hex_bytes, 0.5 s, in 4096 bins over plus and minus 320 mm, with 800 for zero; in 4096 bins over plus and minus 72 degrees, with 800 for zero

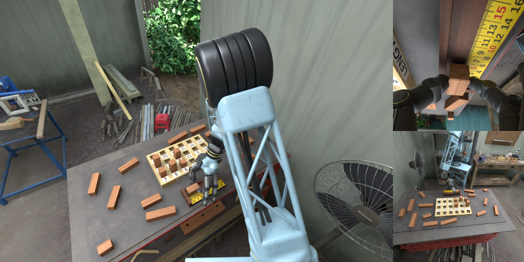R 0 752 471, -39 87 -31, 62 0 -78, 25, tips 0 -26 175, 30 99 175, 0 23 177, -30 96 176. Base. Camera 822, 0 65 76, 100 0 0

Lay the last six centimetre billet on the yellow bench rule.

80D7FE81A800800800EE48007F080A800800800800814817800800800800800800
